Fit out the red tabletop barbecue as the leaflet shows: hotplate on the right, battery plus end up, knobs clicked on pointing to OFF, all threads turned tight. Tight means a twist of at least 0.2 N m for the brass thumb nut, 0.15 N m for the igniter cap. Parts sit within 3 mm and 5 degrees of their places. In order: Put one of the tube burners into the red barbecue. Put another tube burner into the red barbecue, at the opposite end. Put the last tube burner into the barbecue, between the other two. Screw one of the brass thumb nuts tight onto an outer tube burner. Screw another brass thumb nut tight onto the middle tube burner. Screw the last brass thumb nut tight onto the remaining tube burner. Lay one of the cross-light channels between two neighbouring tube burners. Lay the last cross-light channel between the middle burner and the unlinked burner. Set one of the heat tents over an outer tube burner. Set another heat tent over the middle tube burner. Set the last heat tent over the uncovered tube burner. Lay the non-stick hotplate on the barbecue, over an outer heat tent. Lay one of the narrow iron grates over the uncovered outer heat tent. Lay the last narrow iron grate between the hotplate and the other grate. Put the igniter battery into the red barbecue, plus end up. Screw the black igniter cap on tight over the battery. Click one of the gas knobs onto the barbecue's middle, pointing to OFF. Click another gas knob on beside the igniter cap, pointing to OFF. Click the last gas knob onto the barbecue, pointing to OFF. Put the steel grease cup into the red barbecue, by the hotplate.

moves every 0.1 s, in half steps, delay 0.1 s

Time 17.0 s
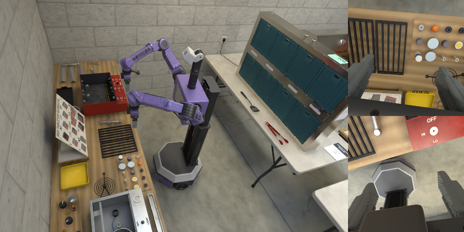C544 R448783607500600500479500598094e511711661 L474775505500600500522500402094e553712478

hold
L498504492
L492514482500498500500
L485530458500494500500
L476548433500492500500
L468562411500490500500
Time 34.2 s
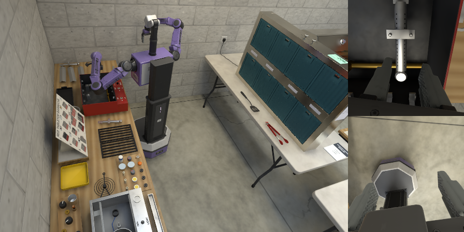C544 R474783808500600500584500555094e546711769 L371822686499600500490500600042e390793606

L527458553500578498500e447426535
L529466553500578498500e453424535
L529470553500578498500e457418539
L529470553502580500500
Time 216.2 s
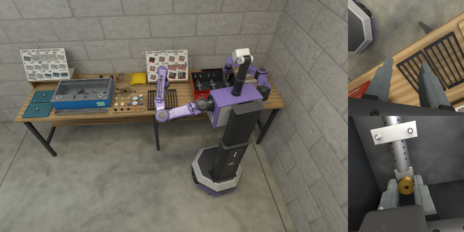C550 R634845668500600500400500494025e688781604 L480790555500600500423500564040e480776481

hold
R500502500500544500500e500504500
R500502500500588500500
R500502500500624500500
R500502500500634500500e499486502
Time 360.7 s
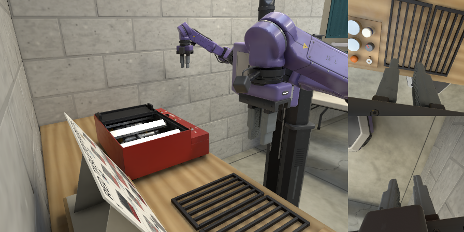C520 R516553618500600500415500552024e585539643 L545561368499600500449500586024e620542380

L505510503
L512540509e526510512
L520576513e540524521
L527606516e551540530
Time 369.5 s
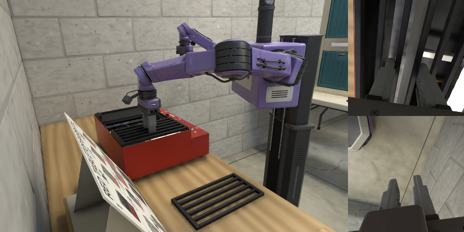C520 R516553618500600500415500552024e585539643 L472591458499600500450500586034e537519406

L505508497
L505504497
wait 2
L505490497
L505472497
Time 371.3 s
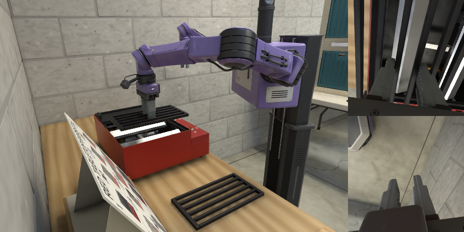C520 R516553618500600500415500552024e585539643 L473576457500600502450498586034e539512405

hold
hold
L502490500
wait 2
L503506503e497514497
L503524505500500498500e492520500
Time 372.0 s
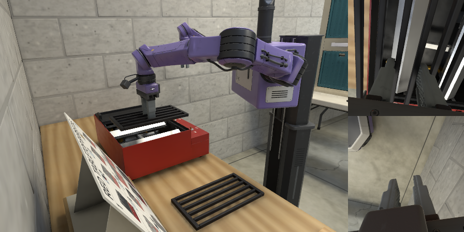C520 R516553618500600500415500552024e585539643 L473576457500600502450498587034e539512405

L505550505
L503562503
L503556503
L502540500
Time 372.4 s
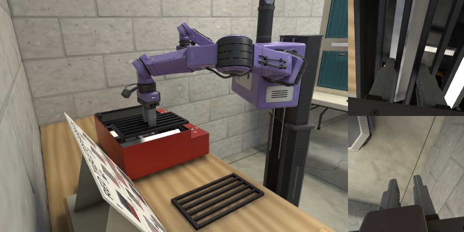C520 R516553618500600500415500552024e585538643 L473586458501600502450499587034e538517405

L504524501
L504516499
L504510499
L503506497
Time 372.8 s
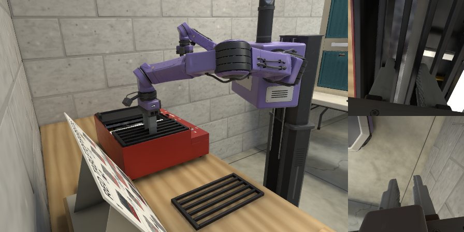C520 R516553618500600500415500552024e585538643 L473592458501600502450499587034e537520405

L503500497
hold
hold
hold
L502500500500500500510
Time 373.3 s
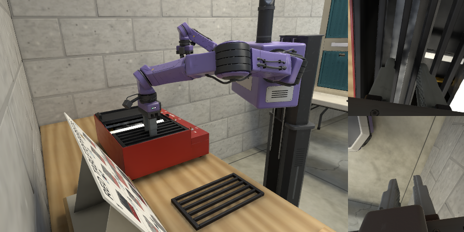C520 R516553618500600500415500552024e585538643 L473594457501600502450499587034e537520405

L502500502502500500508
L504502501
L502504500500500500500
L500500498
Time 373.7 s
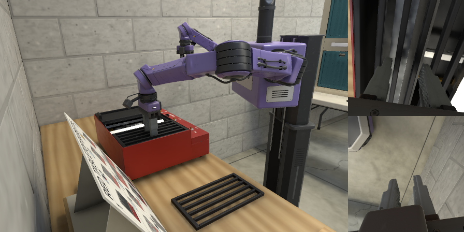C520 R516553618500600500415500552024e585538643 L474593458501600502450499587042e537520405

L500486498
L503466497
L513438489e518480484
L527420473
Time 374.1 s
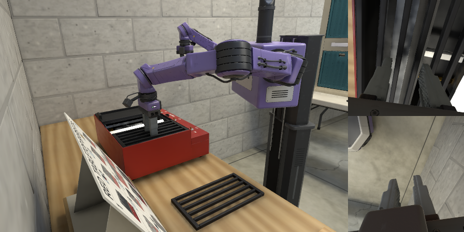C520 R516553618500600500415500552024e585539643 L474591457501600502450499587042e537519405

L547426447
L566448425
L580478407500500500500
L586496402
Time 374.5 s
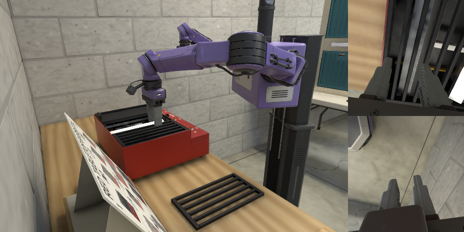C520 R516553618500600500415500552024e585539643 L480579450501600502450499587042e545515397

L586508399498500500500
L586512401
L586514401
L588514401498500500500
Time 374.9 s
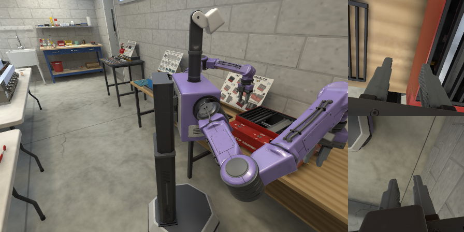C527 R609599364500600500588500453024e541584335 L619625550501600498555498417042e548563595

L406512594
L406512594
L408512594
L411516591503500503500
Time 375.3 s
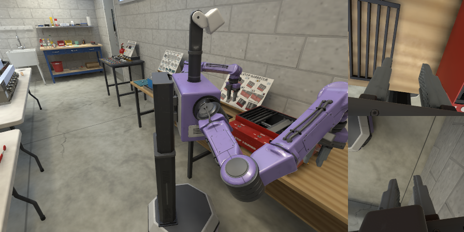C527 R609599364500600500588500453024e541584335 L603627566501600499555498417042e527573602

L423524578
L441532560
L465534536e452526492
L482530518
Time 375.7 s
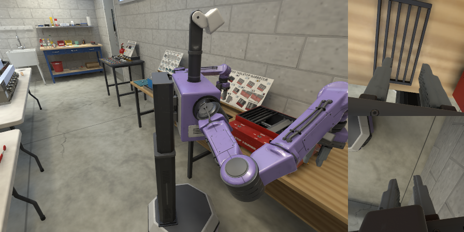C527 R609598364500600500588500453024e541584335 L590630579501600500555499417042e509586601

hold
L499508502
hold
hold
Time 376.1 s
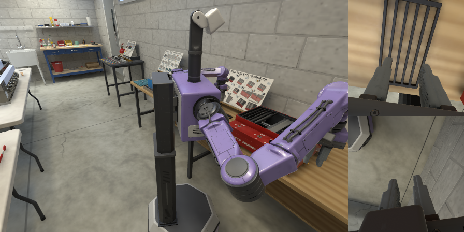C527 R609599364500600500588500453024e541584335 L588634582500600500555500417042e506587601

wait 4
L502502501
hold
hold
hold
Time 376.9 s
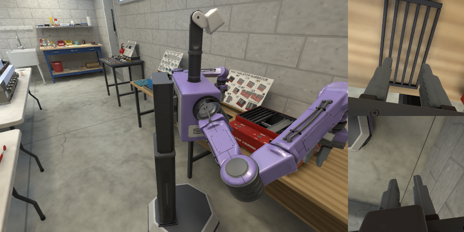C527 R609599364500600500588500453024e541584335 L588635582500600500555500417042e506587601

L497488497
L492482493
L477508485
L462550474
L447588466
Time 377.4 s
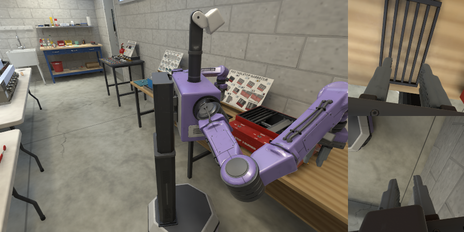C527 R609599364500600500588500453024e541584335 L587633581500600500555500417042e505587601

L444600463
L451592467
L462578474
L477554485
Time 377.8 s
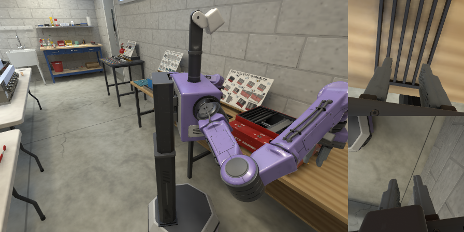C527 R609598364500600500588500453024e541584335 L578649575500600500555500417042e497593598

L488536492
hold
hold
hold
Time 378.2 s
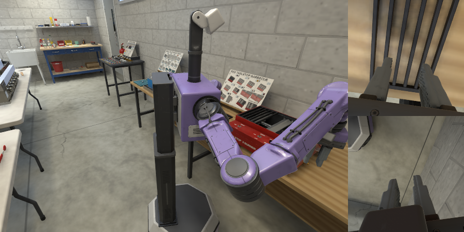C527 R609599364500600500588500453024e541584335 L575656573500600500555500417042e494594596

L500500500
hold
L502500501
L507490504
L518486509
L537502523
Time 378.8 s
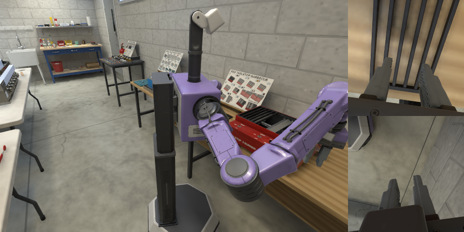C527 R609598364500600500588500453024e541584335 L575656573500600500555500417042e495594597

L549530531
L542564527
L525584515501500498500
L507580506
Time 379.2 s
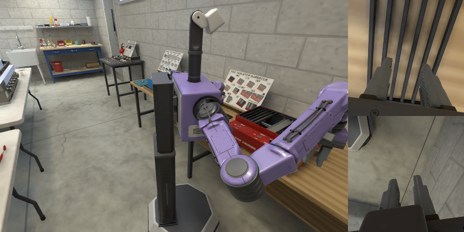C527 R609599364500600500588500453024e541584335 L582662578499600500555500417042e502590600

L499564502
L498542499
L498530499
L500516500
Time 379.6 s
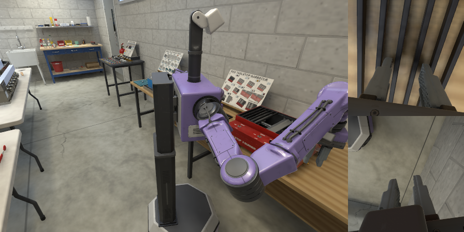C527 R609598364500600500588500453024e541584335 L583672578500600500555500417042e507588601

hold
hold
hold
L500500500500500500479
hold
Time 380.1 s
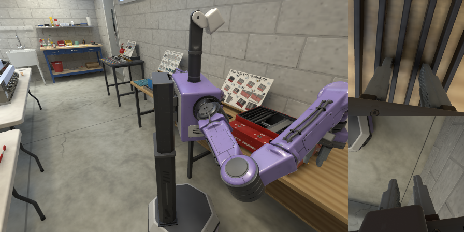C527 R609598364500600500588500453024e541584335 L583674578501600500555500417042e508588601

hold
hold
L501492498
L501478498
L501448498
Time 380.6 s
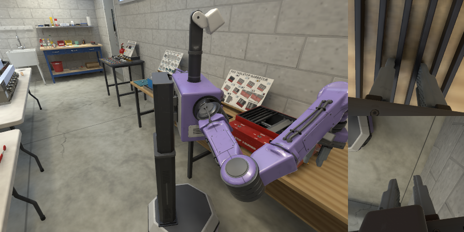C527 R609599364500600500588500453024e541584335 L583674578501600500555500417034e508588601

L501408498
L504380493
L512360487
L529362473
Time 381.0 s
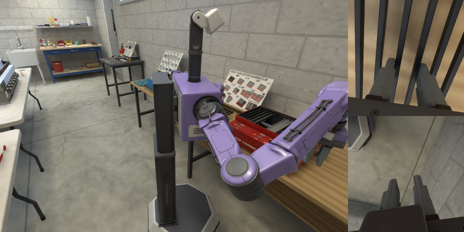C527 R609598364500600500588500453024e541584335 L582660578500600500555500417034e503590600

L546374457501502498500
L562398437
L575418422
L584434412
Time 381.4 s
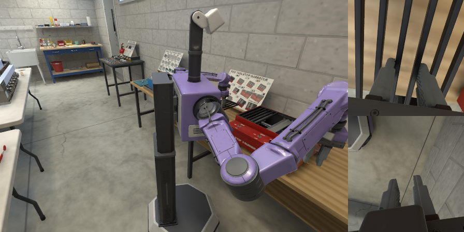C527 R609598364500600500588500453024e541584335 L590641570500600500555500417034e510585602

L589444409
L589450407
L590452405
L590454405
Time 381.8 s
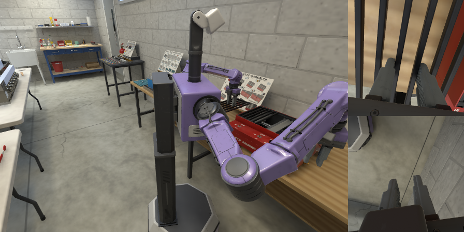C527 R609598364500600500588500453024e541584335 L605633555499600500555500417034e533571601

L590452405
L590452405
L590452405
L590452405
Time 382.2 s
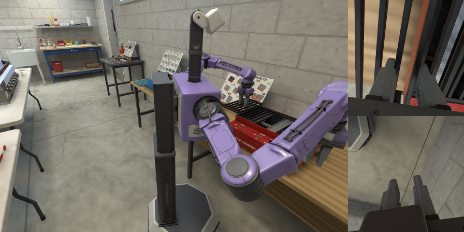C527 R609599364500600500588500453024e541584335 L621627539499600500555500417034e553559591

L590452405
L590452405e582480409
L589452407
L587452407
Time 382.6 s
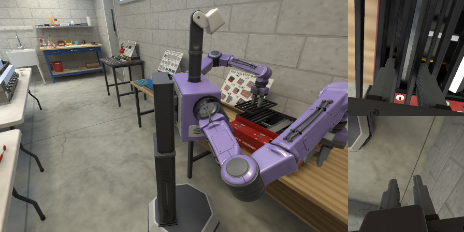C527 R609599364500600500588500453024e541584335 L637620523499600500555501416034e570553576

L589450407
L590456405
L590464405
L576488418
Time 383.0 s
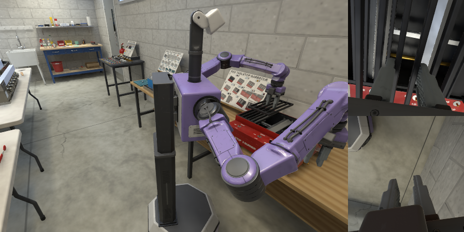C527 R609599364500600500588500453024e541584335 L652615507499600500555501416034e582553557

L555518441
L530536467e520538458
L513534489
L504516499
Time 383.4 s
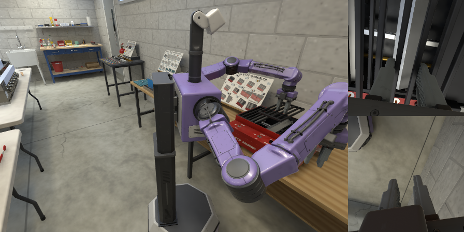C527 R609599364500600500588500453024e541584335 L661619497500600500555500416034e589558541

hold
L498492501501500498500
hold
hold
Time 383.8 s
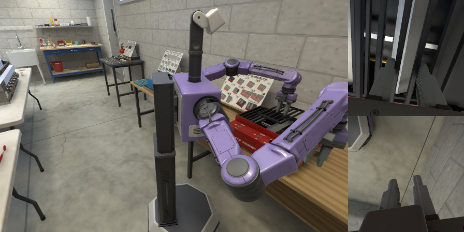C527 R609599364500600500588500453024e541584335 L662622497501600500555500416034e590561540

hold
hold
hold
L496488499
L494486498
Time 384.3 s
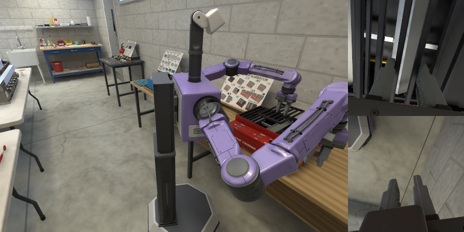C527 R609599364500600500588500453024e541584335 L662622497501600500555500416034e590561541

hold
hold
hold
hold
L498506499
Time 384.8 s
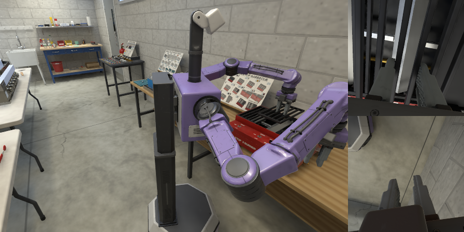C527 R609599364500600500588500453024e541584335 L662621497501600500555500416034e590560541

L498522501
L498548501
L499562502
L498560499
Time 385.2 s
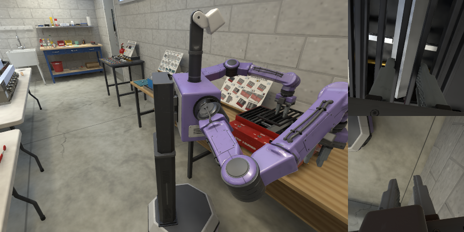C527 R609599364500600500588500453024e541584335 L662627497501600500555500416034e590562541

L498544499
L496526499
L496518501
L496514501
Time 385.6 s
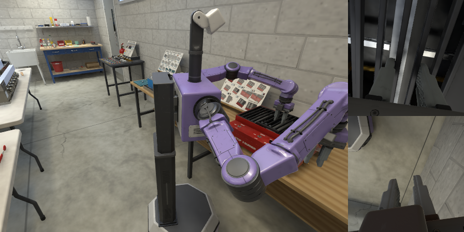C527 R609599364500600500588500453024e541584335 L662636497501600500555500416034e591566541

L498510501
L498502499
hold
hold
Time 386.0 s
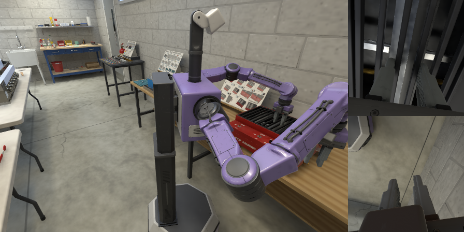C527 R609599364500600500588500453024e541584335 L662639497501600500555500416034e591568541

L498500499500500500510
L498500499500500500508
L496502499500500500500
hold
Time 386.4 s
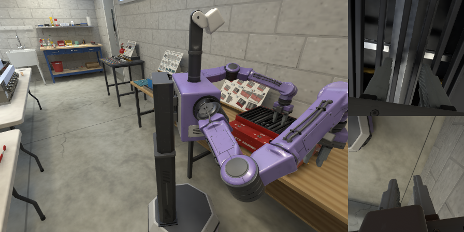C527 R609598364500600500588500453024e541584335 L662639497501600501555500416042e591568540

L499494502
L499478502
L493450508500498500500
L482420518500496500500e485458531
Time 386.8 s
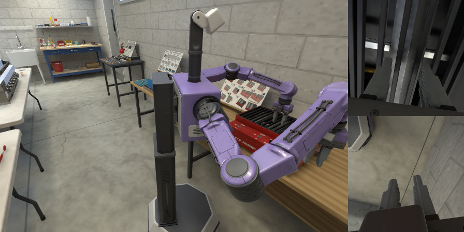C527 R609599364500600500588500453024e541584335 L662637497501600500555500416042e591567541

L466408538500490500500e472446561
L445416561500486500500
L428438583500480500500
L416460596499478502500
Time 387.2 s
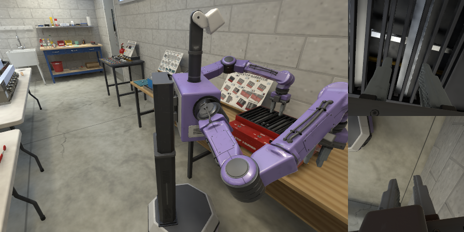C527 R609599364500600500588500453024e541584335 L655623504502600501560499420042e587559549

L412474602499476502500
L412480604499476504500
L412482602499476502500e415482598
L410482601499476502500e410494595
